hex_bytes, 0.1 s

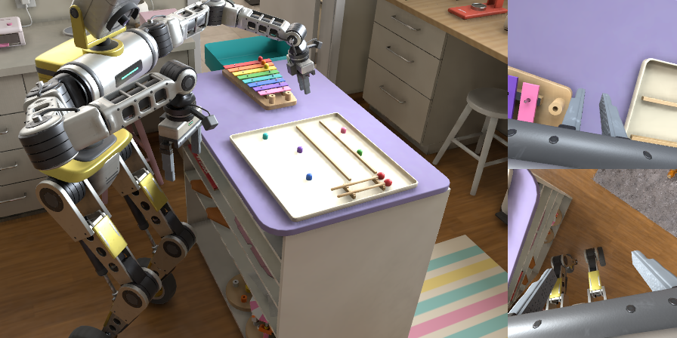R -145 701 1021, 0 100 0, -40 0 -92, 110. L 196 856 1711, 23 97 10, 41 0 -91, 23. Base. Camera 1719, 1 58 82, 100 -2 0

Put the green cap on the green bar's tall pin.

80080080080080080000081495C816816838805CAC800800800
